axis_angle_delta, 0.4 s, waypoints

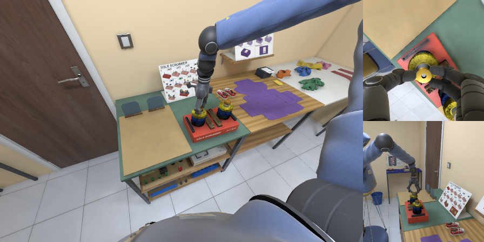R 656 -241 958, 0 1 -100, 83 -55 0, 26, tips 0 -26 159, 15 22 161, -15 23 160. Head -12 47. Camera 133 -22 1451, 67 -14 -73, -21 -98 0

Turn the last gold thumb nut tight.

position: 0.0 -0.1 0.0; rotation: -0.06 0.04 -1.00 5.6; gripper: 1.0; thumb: 0.0 0.5 -0.3; index: 0.0 -0.5 -0.2; middle: 0.0 -0.5 -0.2
